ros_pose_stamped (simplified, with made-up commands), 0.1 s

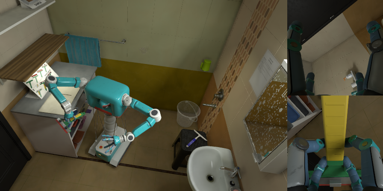R 387 -176 113, 0 1 -100, 91 42 0, 38, tips 0 -26 121, 25 0 122, 0 26 122, -26 0 122. L 513 300 227, 69 -72 -4, -14 -7 -99, 126, tips 0 73 123, 73 0 123, 0 -73 123, -73 0 123. Base. Camera 1160 842 1541, -69 -26 -68, -41 91 7
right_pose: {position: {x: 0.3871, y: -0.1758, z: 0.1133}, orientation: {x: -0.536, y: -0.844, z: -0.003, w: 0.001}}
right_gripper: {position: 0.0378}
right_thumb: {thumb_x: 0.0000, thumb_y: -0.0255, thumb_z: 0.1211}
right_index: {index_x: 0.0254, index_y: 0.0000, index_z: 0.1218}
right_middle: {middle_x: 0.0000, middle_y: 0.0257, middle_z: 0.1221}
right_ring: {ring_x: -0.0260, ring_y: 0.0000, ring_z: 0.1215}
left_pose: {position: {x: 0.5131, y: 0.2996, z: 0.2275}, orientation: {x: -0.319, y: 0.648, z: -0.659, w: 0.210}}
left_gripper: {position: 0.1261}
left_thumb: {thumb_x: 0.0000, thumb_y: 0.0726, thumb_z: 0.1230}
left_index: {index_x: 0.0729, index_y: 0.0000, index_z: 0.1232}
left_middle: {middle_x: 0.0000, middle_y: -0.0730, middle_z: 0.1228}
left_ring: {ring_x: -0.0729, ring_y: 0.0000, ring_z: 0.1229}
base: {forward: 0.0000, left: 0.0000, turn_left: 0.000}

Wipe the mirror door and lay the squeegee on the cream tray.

right_pose: {position: {x: 0.3870, y: -0.1757, z: 0.1140}, orientation: {x: -0.536, y: -0.844, z: -0.003, w: -0.001}}
right_gripper: {position: 0.0233}
right_thumb: {thumb_x: 0.0000, thumb_y: 0.0030, thumb_z: 0.1033}
right_index: {index_x: -0.0146, index_y: -0.0020, index_z: 0.0947}
right_middle: {middle_x: -0.0010, middle_y: -0.0153, middle_z: 0.0911}
right_ring: {ring_x: 0.0139, ring_y: -0.0020, ring_z: 0.0915}
left_pose: {position: {x: 0.5122, y: 0.3007, z: 0.2271}, orientation: {x: -0.318, y: 0.648, z: -0.659, w: 0.211}}
left_thumb: {thumb_x: 0.0000, thumb_y: 0.0725, thumb_z: 0.1230}
left_index: {index_x: 0.0731, index_y: 0.0000, index_z: 0.1228}
left_middle: {middle_x: 0.0000, middle_y: -0.0729, middle_z: 0.1229}
left_ring: {ring_x: -0.0728, ring_y: 0.0000, ring_z: 0.1230}
base: {forward: 0.0089, left: 0.0054, turn_left: 0.087}
